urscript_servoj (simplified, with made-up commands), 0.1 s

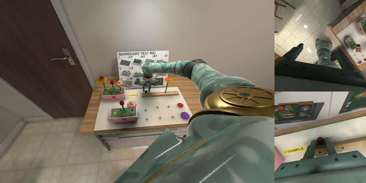R joints 65 58 -82 68 104 -81 70, 486 -473 37, 0 -1 -100, -59 -81 1, 34. L joints 137 36 -110 94 -95 115 -165, 455 190 445, 0 0 -100, 0 -100 0, 110. Torso joints 369. Base. Camera 116 -53 606, 52 -45 -73, -65 -76 0
right: servoj([1.1408, 1.0161, -1.4281, 1.1919, 1.8169, -1.4067, 1.2162])
right: rq_move(176)
left: servoj([2.3906, 0.6311, -1.9275, 1.6424, -1.6632, 2.0063, -2.8817])
left: rq_move(0)
set_torso([0.369])
set_base([0.000, 0.000, 0.0000])

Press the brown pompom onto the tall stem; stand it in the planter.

right: servoj([1.1228, 1.0019, -1.4271, 1.1703, 1.8047, -1.3816, 1.2013])
set_base([0.000, 0.000, 0.0001])
